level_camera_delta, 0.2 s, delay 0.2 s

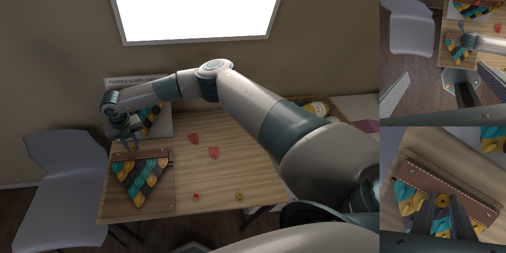R -246 662 427, 1 100 -1, 88 0 48, 26. L -361 78 376, 0 100 0, 93 0 37, 128. Base. Head -21 50. Camera 768, 0 77 64, 100 0 0

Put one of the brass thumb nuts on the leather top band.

R431507500501466501475 L499500500500500500500 B500500500
